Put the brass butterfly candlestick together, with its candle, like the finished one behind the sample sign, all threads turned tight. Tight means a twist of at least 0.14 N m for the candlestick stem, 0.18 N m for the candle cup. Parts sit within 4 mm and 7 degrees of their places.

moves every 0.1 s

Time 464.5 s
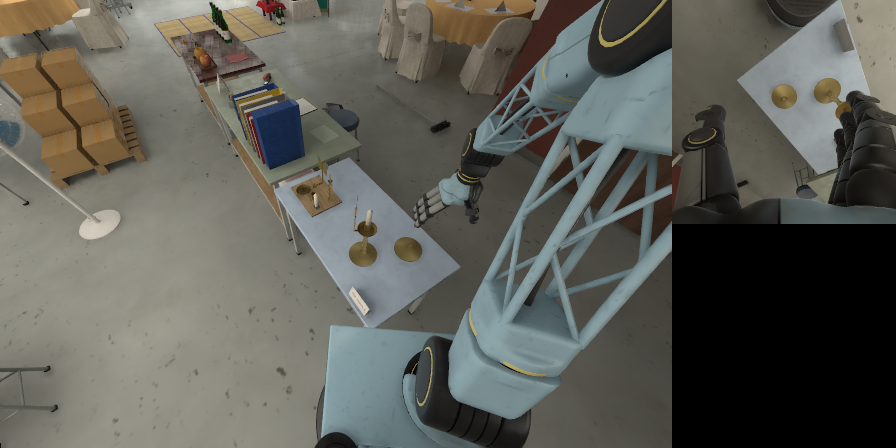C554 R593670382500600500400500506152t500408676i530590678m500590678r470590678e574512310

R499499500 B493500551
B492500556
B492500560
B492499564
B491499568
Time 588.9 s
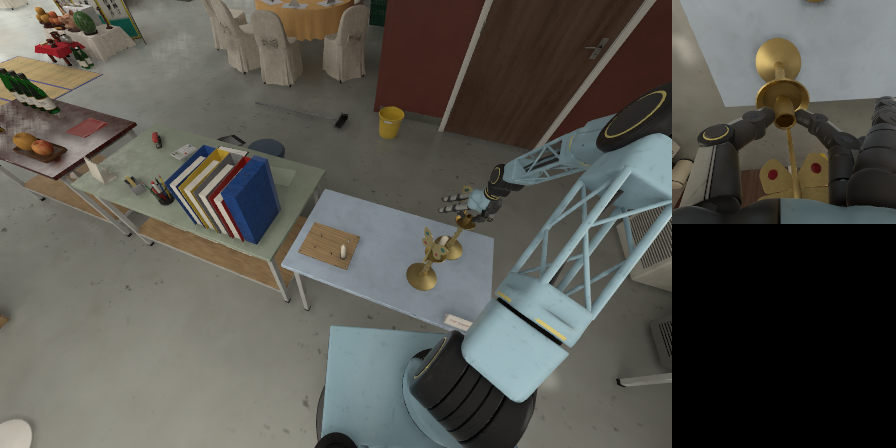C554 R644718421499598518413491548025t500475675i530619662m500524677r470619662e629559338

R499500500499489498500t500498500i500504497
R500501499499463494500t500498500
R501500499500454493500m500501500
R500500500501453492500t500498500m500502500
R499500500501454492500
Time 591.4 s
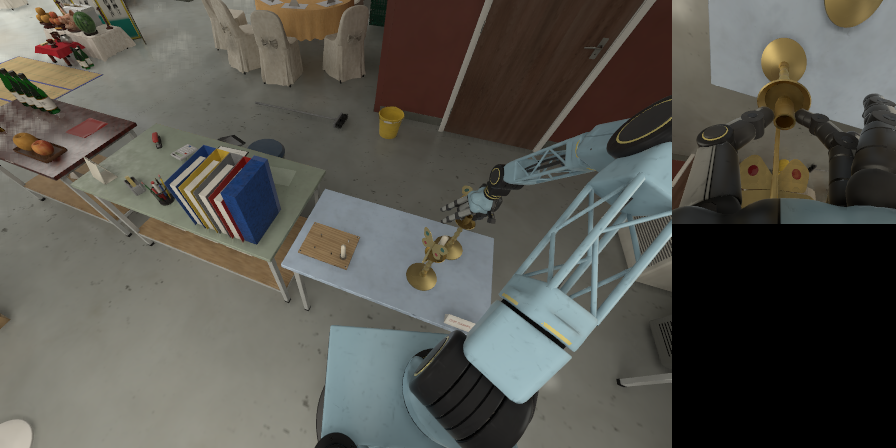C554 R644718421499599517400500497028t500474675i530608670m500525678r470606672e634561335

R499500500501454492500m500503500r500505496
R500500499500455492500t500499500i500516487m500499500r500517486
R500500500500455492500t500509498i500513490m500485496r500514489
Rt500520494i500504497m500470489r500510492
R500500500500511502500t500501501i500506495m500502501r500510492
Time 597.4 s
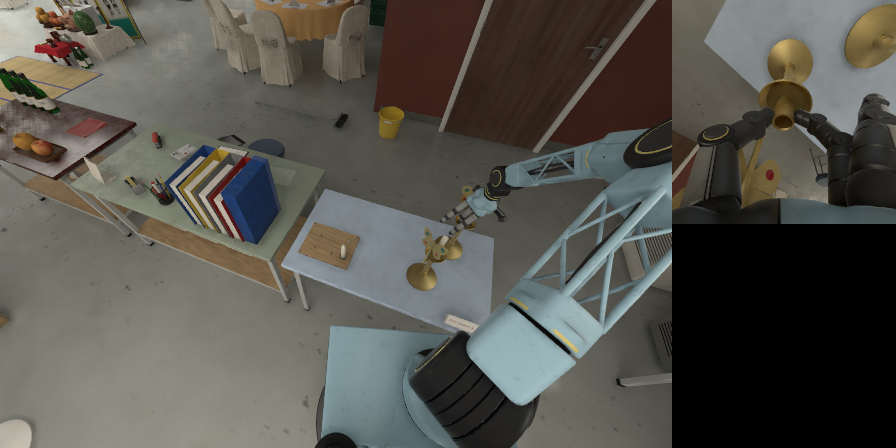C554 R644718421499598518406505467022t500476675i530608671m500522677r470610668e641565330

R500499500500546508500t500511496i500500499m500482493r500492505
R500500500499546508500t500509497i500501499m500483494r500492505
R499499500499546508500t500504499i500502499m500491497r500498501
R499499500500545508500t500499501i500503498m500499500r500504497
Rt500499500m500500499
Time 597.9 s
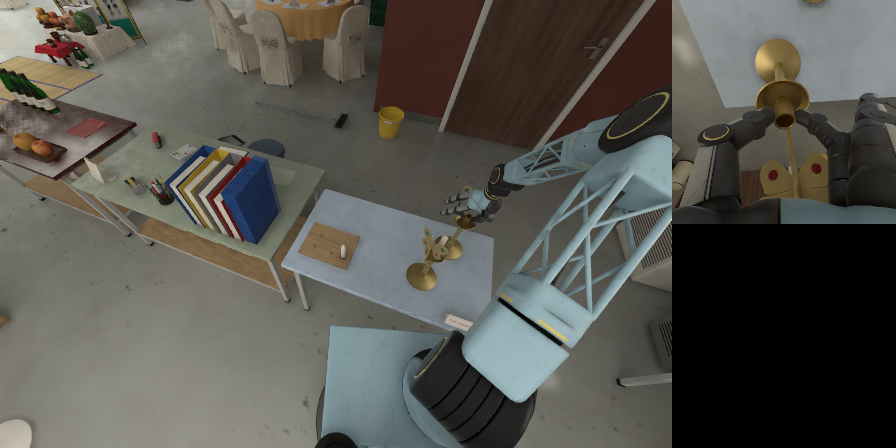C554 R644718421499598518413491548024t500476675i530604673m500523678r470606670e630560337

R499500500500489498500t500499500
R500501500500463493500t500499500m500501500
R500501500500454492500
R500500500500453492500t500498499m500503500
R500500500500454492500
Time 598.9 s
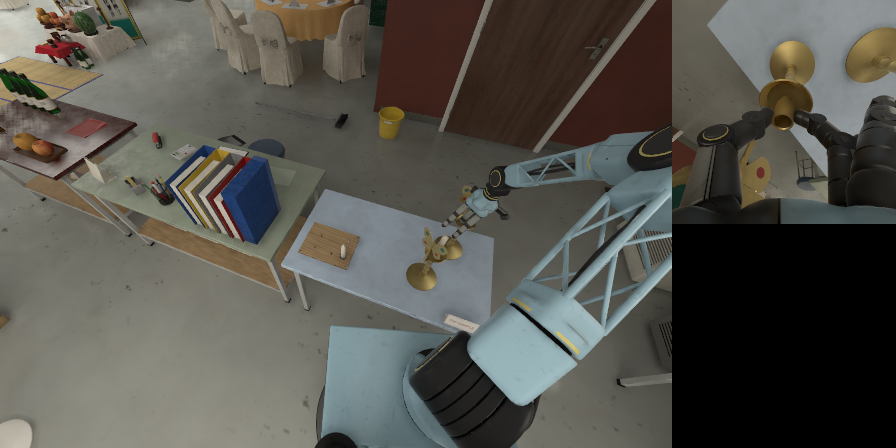C554 R643718421499598518413508451022t500476675i530614666m500521677r470612667e642566330

R500499500500546508500t500519493i500495504m500471487r500497502
R500499500500547508500t500516495i500497502m500475490r500498501
R500499500500546508500t500514496i500499500m500477491
R500499500500546508500t500507498m500488496r500500501
R500500500500546508500t500499500i500502498m500499499r500502499
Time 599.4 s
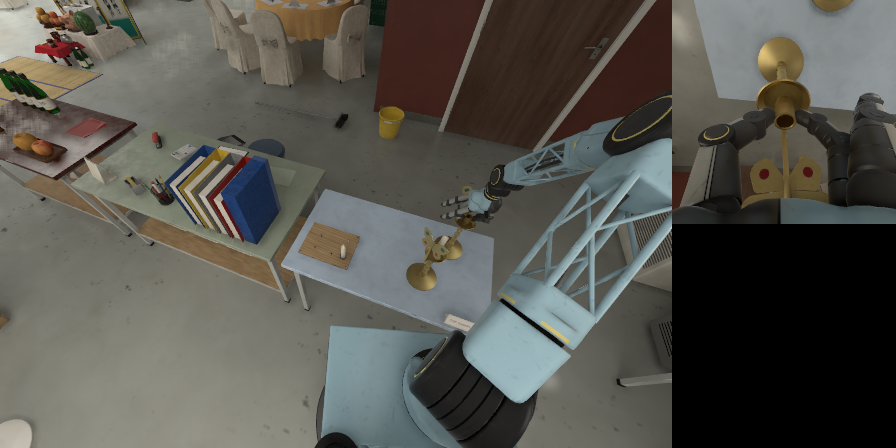C554 R644718421499598518407493536022t500477674i530604673m500523678r470610669e632561336

R499500500499525505500i500505497m500499499
R499500500500488498500t500498500m500499499
R500500499500463494500t500499500m500500499
R500500500500455492500t500499500m500500499
R500500500500453492500t500498500m500501499
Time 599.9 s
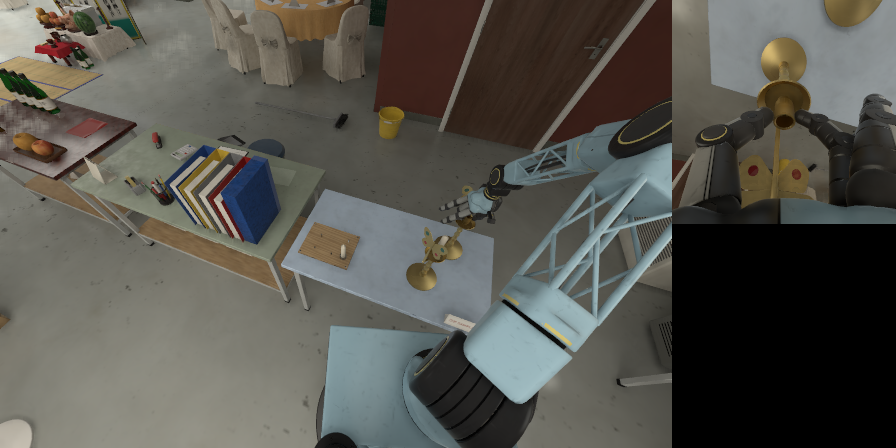C554 R643718421499599517400500498027t500474675i530609670m500524677r470611668e634562335

R499501500500453492500
R500500500500454492500t500503500i500515488m500494499r500513489
R500500500500455493500t500514496i500512491m500479493r500510492e522513484
Rt500523492i500506495m500465485r500504496
R501500500501511502500t500524490i500495503m500465483r500497502
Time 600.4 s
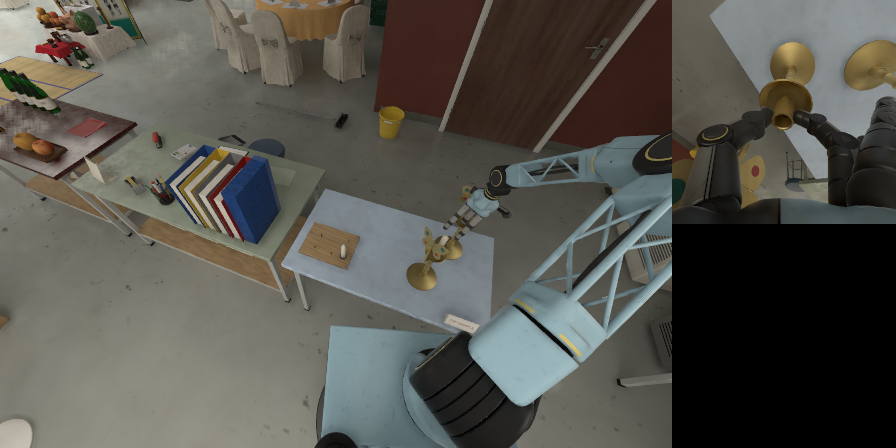C554 R643718421499599517422510438022t500475675i530618663m500521676r470616665e644567328

R500500500501537506500t500523491i500492506m500467485r500494504
R500500500500546508500t500519492i500492506m500471487r500496503
R500500500500547508500t500517494i500492505m500474489r500499501
R500500500499547508500t500515495i500492505m500476490r500501499
R500499500499546508500t500507498i500499501m500487496r500501500
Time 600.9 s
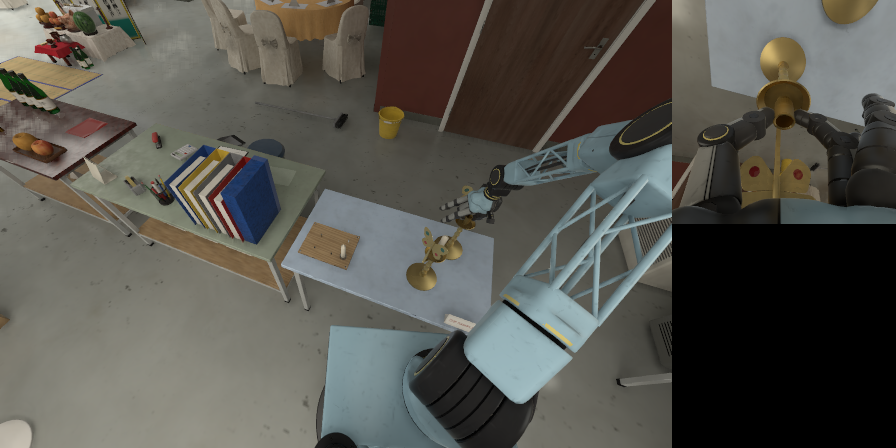C554 R644718421499599517402496518022t500477674i530606671m500522677r470608670e635562334

R500500500500546508500t500499500i500505497m500499499
Rm500499499r500499501
R499500500500489498500t500498501m500499499r500499501
R500500500500463494500t500499500m500499499
R500500499500454492500t500499500m500500499
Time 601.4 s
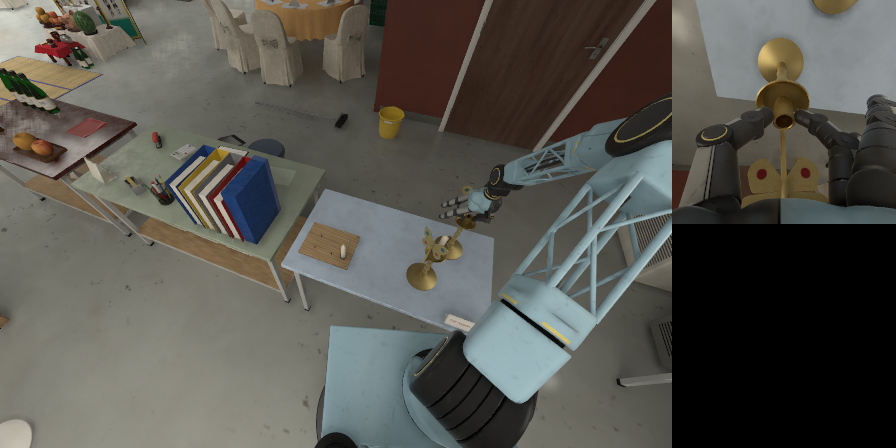C554 R644718421499598517401496516027t500474675i530612667m500524677r470607671e633561336

R500500500500453492500t500498500m500501500
R500500500500453492500
R501500500500454492500t500507499i500510492m500488497r500517487
R500501500500455492500t500518494i500504497m500473489r500513490
R499501500501475496500t500526490i500497501m500462481r500507495
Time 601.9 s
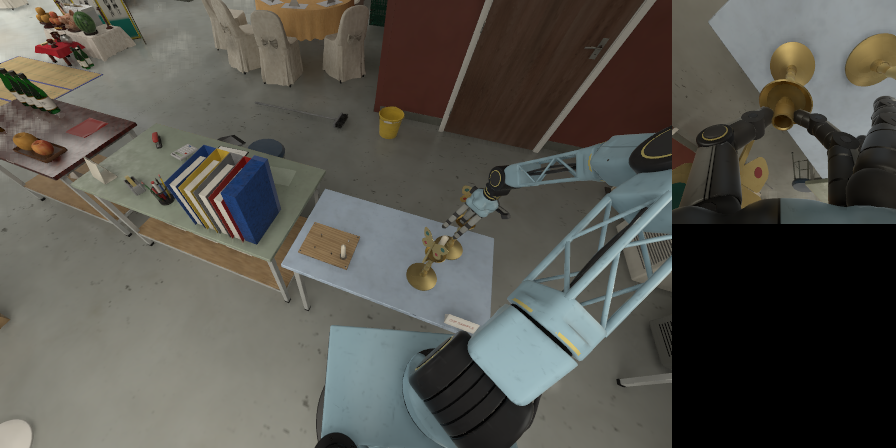C554 R644718421499599517423510437023t500475675i530617663m500521676r470618663e643566329

R500500500501511502500t500523491i500492506m500466484r500496503
R500500500500537507500t500521492i500492505m500469486r500492506
R500499501500546508500t500519493i500492505m500471488r500493505
R500499500500547508500t500517494i500492505m500474489r500494504
R500500500500546508500t500514495i500492505m500476490r500495503
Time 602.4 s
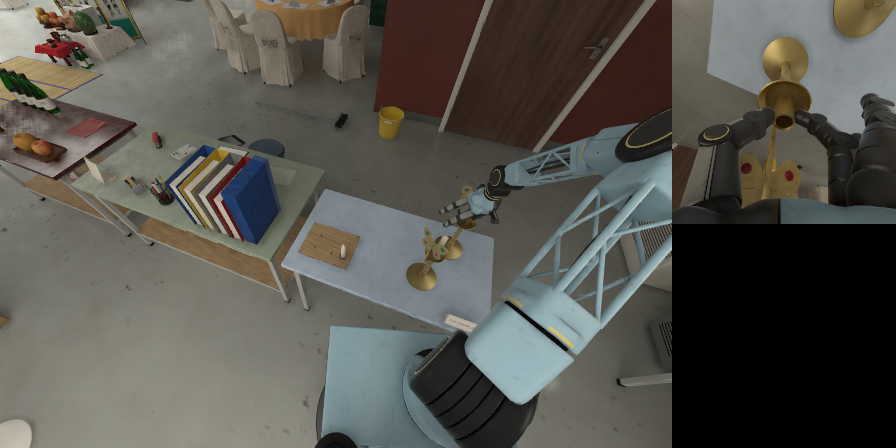C554 R644718421499598518400499501022t500477674i530604672m500522677r470609669e637563333

R499500500499546508500t500507498i500498501m500487496r500499501
R499499500499546508500t500499500i500504497m500499499r500503498
R499500500500525505500m500499499
R499500500500488498500t500498500m500500499
R500501500500463494500
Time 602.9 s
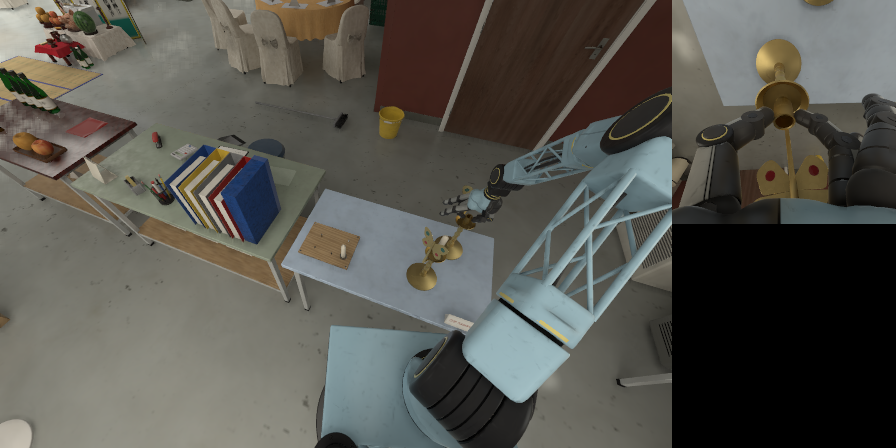C554 R644718421499599517405494532026t500474675i530607670m500524677r470608670e631560337

R500501500500455492500t500499500m500501500
R500500500501453492500t500498500m500502500r500504497
R500500500500453492500
R501500500500454492500t500497501i500518487r500517487
R500500500500455493500t500508499i500514490m500486496r500515488
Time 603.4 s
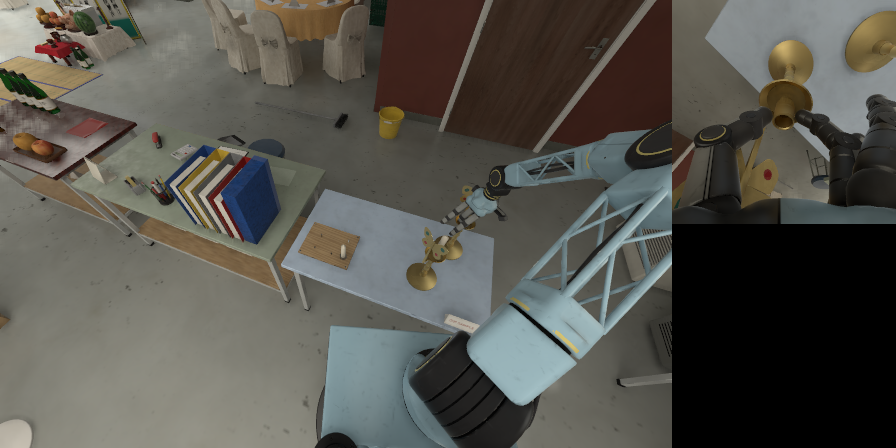C554 R644718421499599517415508448030t500472675i530616664m500525677r470614666e641565330

R500500500501465494500t500518494i500505497m500471488r500509493
R501500500501483497500t500499501i500506495m500502501r500508493
R500500500t500505498i500502499m500490497r500505496
Rt500514495i500496503m500477491r500501499
Rt500520492m500468486r500495504
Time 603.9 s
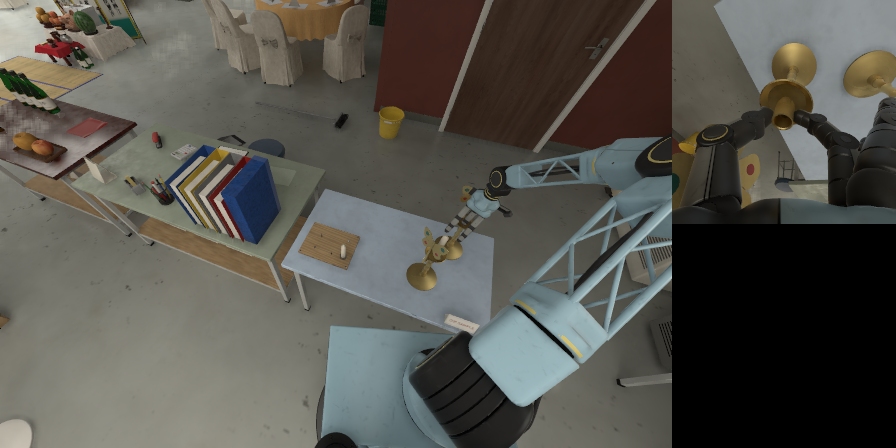C554 R644718421499598518430512430023t500475675i530619662m500521677r470620661e645568327

Rt500518493i500492506m500471487r500492507
R500500500500504500500t500517494i500492506m500474489r500492506
R500500500500519503500t500516495i500492505m500476491r500492506
R500500500500535506500t500515495i500492505m500478491
R500500500500544508500t500514496i500492505m500479492r500498501
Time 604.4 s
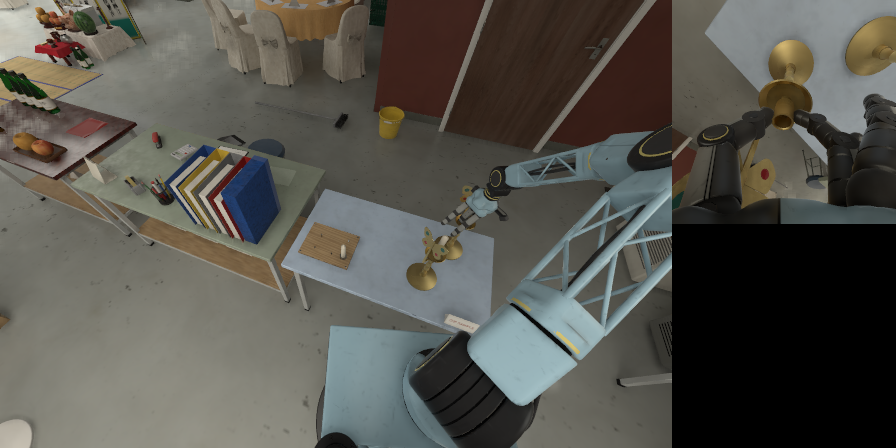C554 R644718421499598518409506459022t500476675i530607670m500521677r470609670e642566330

R500500500500546508500t500512496i500492505m500480493
R500500500499547508500t500510496i500492505m500481493
R500500500499547508500t500507498i500496502m500486495r500502499
R500500500500546508500t500502499i500502499m500495498
R500499500500539507500t500499500i500505497m500500499
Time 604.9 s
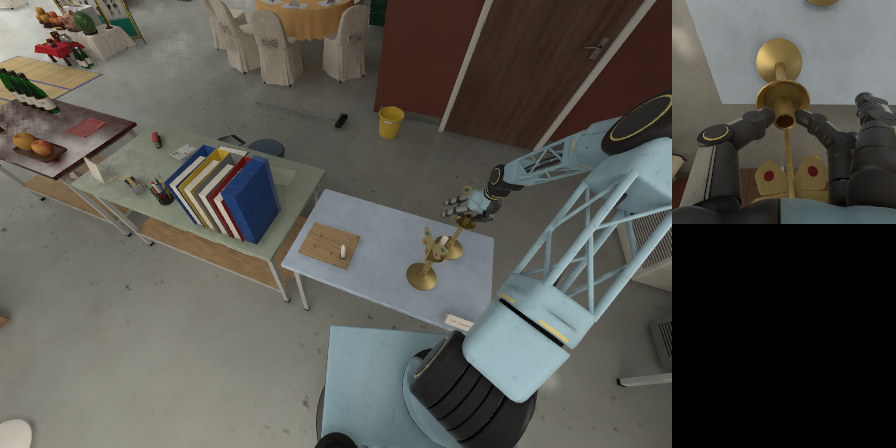C554 R644719421499598518410491543023t500476674i530601674m500523678r470605672e632561337

R499499500500507501500m500500499
R499500500500473495500t500498500r500501499
R500500499500457493500t500499500m500501500
R500500500500454492500t500498500m500502500
R500501501500453492500t500498500m500502500
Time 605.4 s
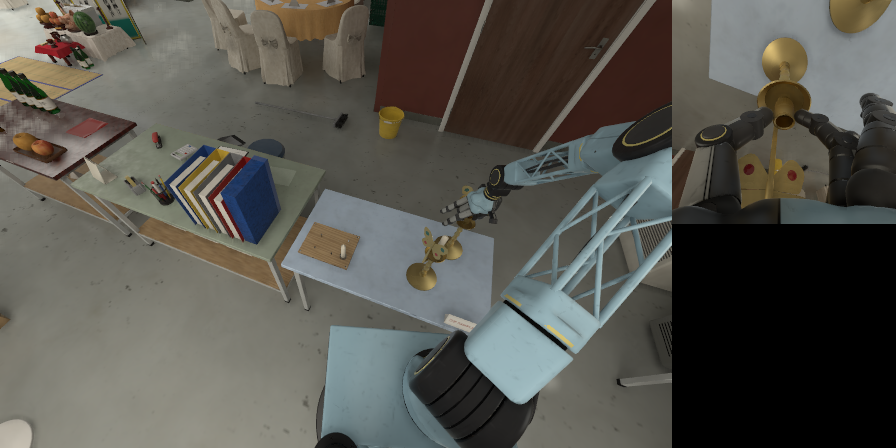C554 R643718421499599517401501490028t500473675i530605672m500525677r470602674e636562334

R500501500500454492500t500499502i500520485m500500501r500520485e524513484
R501500500500455493500t500498501m500500501r500522483
R500500499500461494500t500508498i500513491m500485495r500518486
R500500500501492499500t500520493i500497503m500469487r500506495
R499500501501526504500t500502500i500502498m500501500r500508493
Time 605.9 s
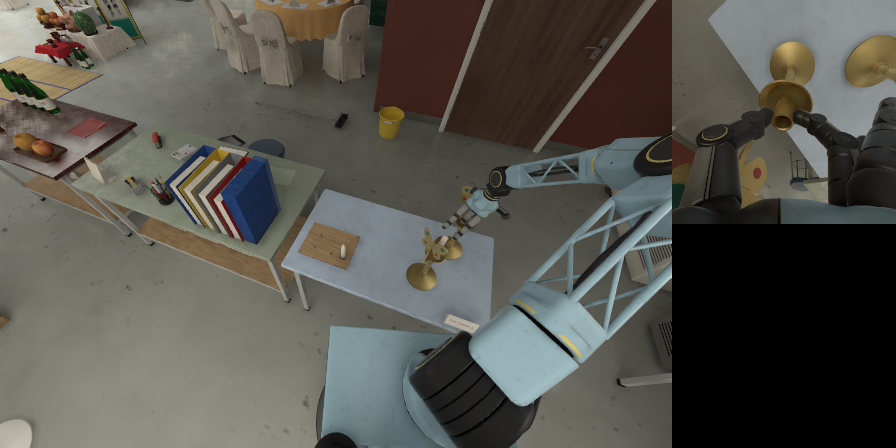C554 R644719421499598517417509445023t500475675i530620661m500521677r470617664e645568328

R500499501500543507500t500505499i500502498m500491498r500506495
R500499500500547508500t500513496i500500499m500478492r500503498
R500500500500547508500t500518493i500496504m500470487r500496503
R500500500500546508500t500512496m500479492
R500499500499546508500t500503499i500502499m500493498r500499500
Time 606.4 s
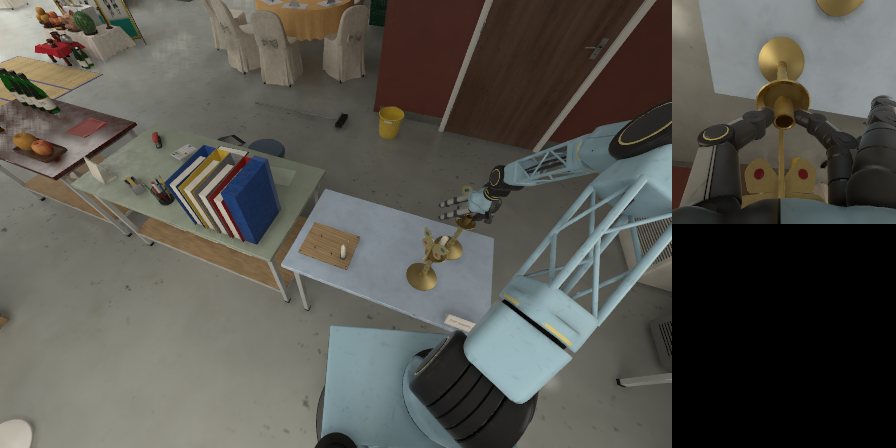C554 R644719421499598518404494528022t500476674i530615665m500522678r470616664e635562335

R500499500499539507500t500498500i500504497m500501500r500504497
R500500500500507501500m500501500r500503498
R500500499500473496500t500498500i500502499m500501499r500501500
R500500499500457493500t500498500m500501499r500501500
R500500500500454492500t500497500m500502499
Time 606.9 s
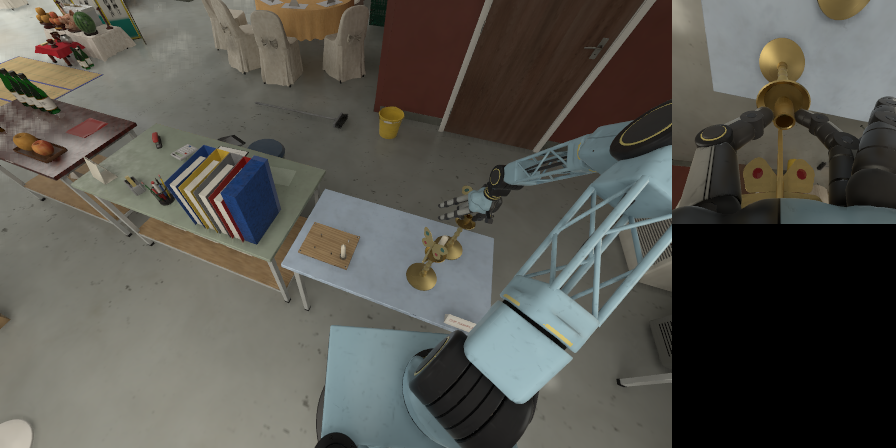C554 R643719421499599517400498507028t500473675i530619662m500524677r470620661e635562334

R500501500500454492500t500498500
R500500500501454492500t500499501i500506495m500500501r500504496
R501500499501454492500t500503501m500498501
R500500500500461494500t500503501
R499500501500493499500t500499500m500499500
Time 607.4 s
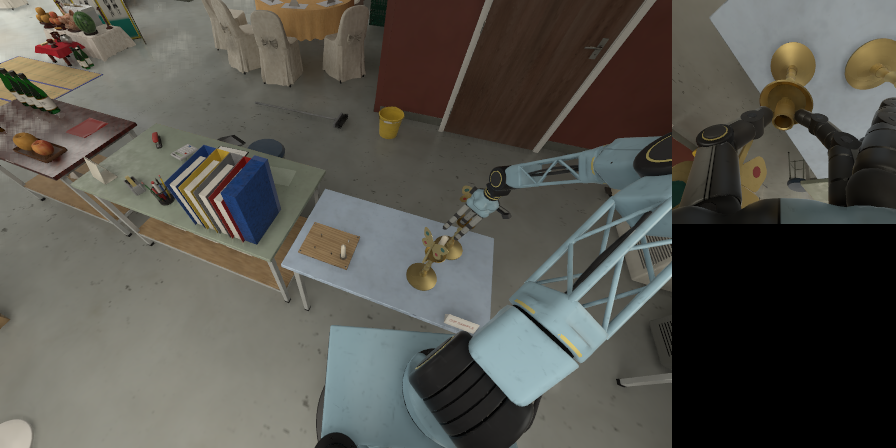C554 R644719421499599517423510436028t500473676i530623659m500524678r470620661e645568328

R499500500500526505500t500504499i500500499m500491497r500502498
R499500500500543507500t500509497i500496503m500484494r500498501
R500500500500547508500t500513496i500492506m500478492r500495504
R501499501500547508500i500493506m500481493r500494505
R500499500500546508500t500509497i500498502m500485495
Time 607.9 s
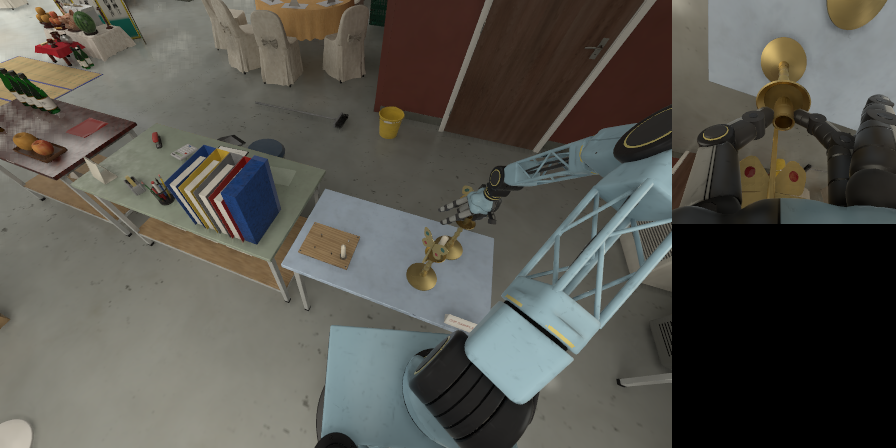C554 R644719421499598517401497511023t500476675i530612668m500522677r470612667e637563333

R500499500500545508500t500502499i500504497m500495498r500502498
R500499500500539507500t500498500i500505496m500500499r500504497
R500499500499508501500m500500499
R500500500499474495500t500498500m500500499r500503498
R500500499500457493500m500501500
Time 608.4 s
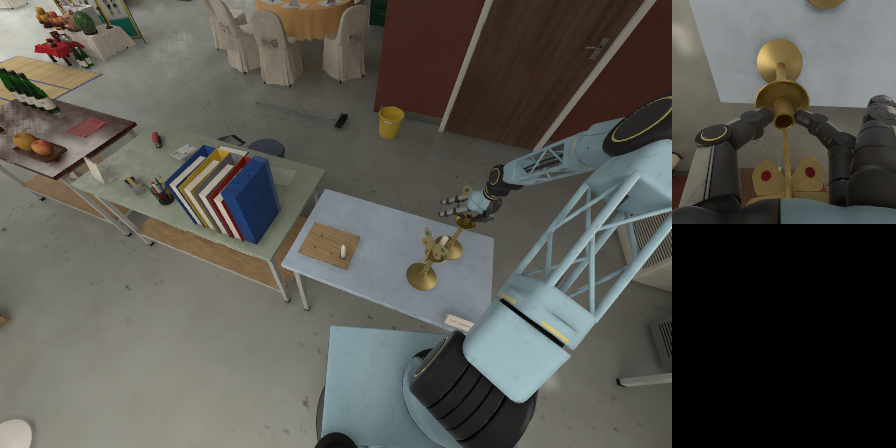C554 R644719421499599517403495525027t500473675i530614666m500523677r470617664e633561336

R501500499501453492500t500497500m500502500
R500500500500453492500
R499500500500454492500t500499501i500511491m500502501r500508493
R500501500500454493500t500503501
R500501499500461494500t500503501
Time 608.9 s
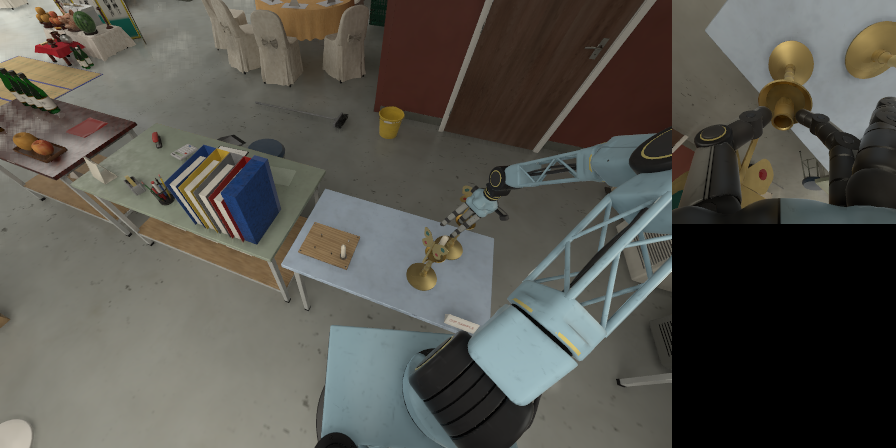C554 R644719421499599517419509442031t500472676i530622660m500526678r470622660e643567329

R500500500501493499500t500499500m500499500
R499500501501526504500t500506498i500500499m500488496r500501499
R499499501500543507500t500513495i500496503m500476491r500497502
R500499500500547508500t500520492i500492506m500468486r500493506
R501499500500547508500t500518494i500493506m500473489r500492507
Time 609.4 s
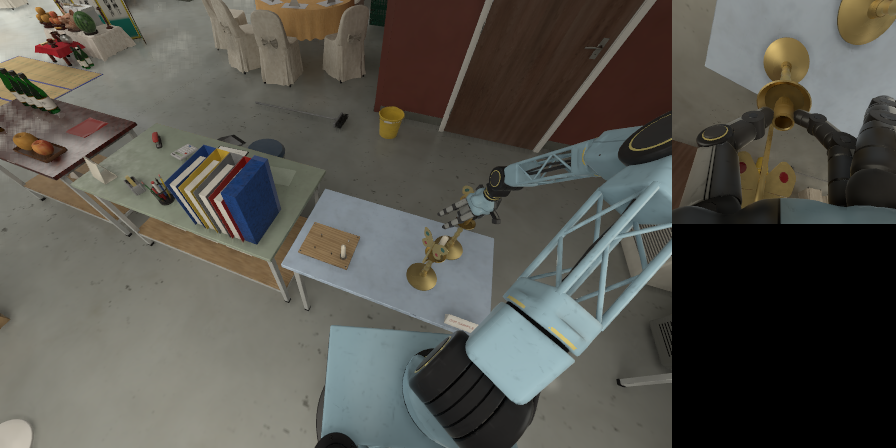C554 R644719421499598518400500494022t500476674i530614666m500521677r470616665e638564332

R500498500500546508500t500512496i500498502m500480493r500496503
R500498500499545508500t500503499i500504497m500493498r500502498
R500499500499539507500t500498500i500505496m500500499r500505496
R500499500500508501500m500500499r500505496
R500499500500474495500t500498501m500500499
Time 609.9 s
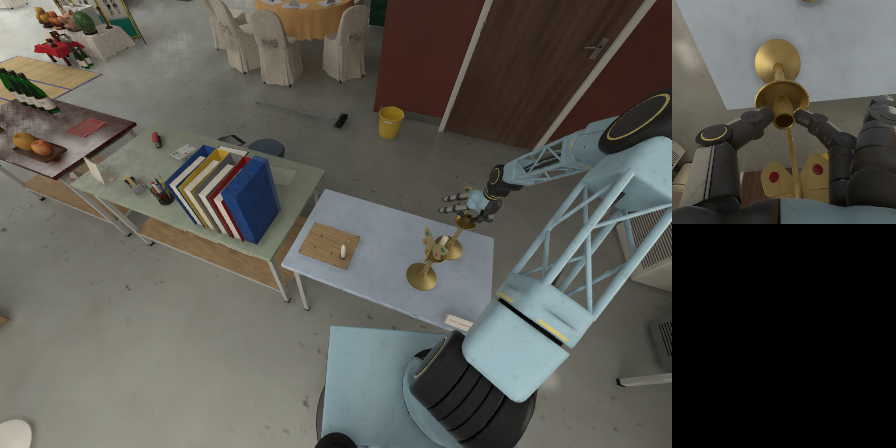C554 R644719421500599517409492541026t500474674i530615665m500523677r470617663e631560337

R500500499500457493500t500498500m500500499
R500501499500453493500t500498500m500501499
R500501500500453492500t500498500
R500500500501454492500t500499501i500510491m500503501r500507494
R499500500501454492500t500502501
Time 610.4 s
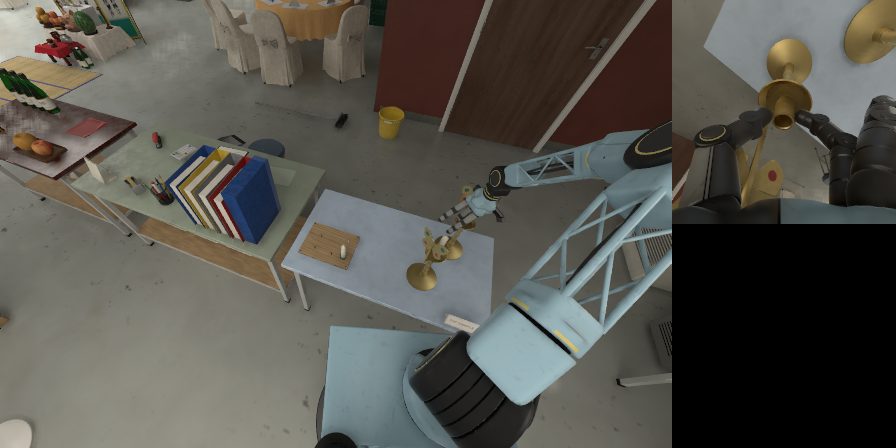C554 R644719421499598517410507456030t500472675i530617664m500525677r470621660e641565330

R500500499500458493500m500503501r500505495
R500500500500474496500t500503500i500506494m500494499r500501499e514509490
Rt500513495i500502498m500477492r500495504
R500500500t500523491i500498501m500464484r500493506
Rt500523490i500495504m500466483r500492506
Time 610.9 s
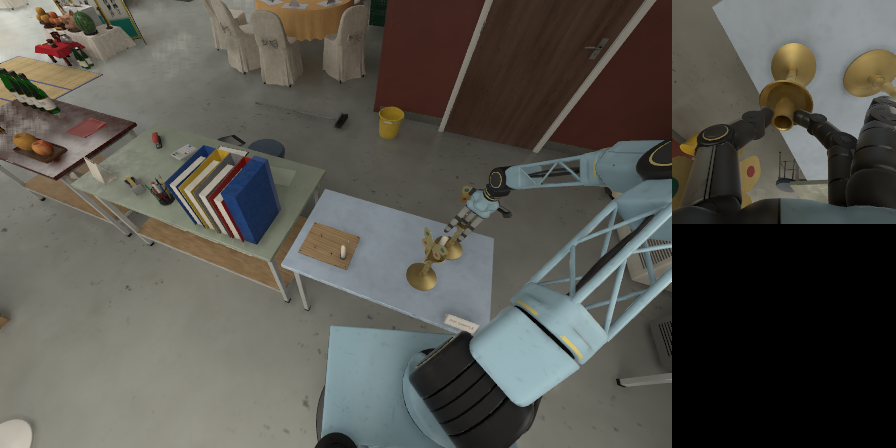C554 R644719421499598517429511430022t500475675i530615665m500521676r470619661e646569327

Rt500521492i500495504m500469487r500492506
Rt500518493i500496503m500473489r500492506
Rt500516494i500497502m500475490r500492505
R500498500t500515495m500477491r500492505
Rt500514495i500498501m500479492r500492505
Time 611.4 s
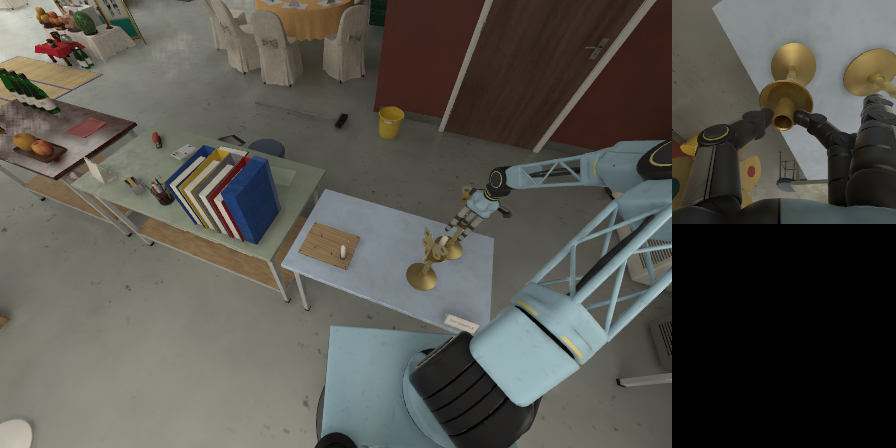C554 R644719421499599517429511431023t500475675i530609670m500521677r470607669e647569327

Rt500513496i500499501m500481493r500492505
Rt500512496i500497501m500482493r500492505
Rt500511496i500497502m500483494r500492504
R500499500500510501500t500510497m500484495
R500499500500527504500i500495502m500485495
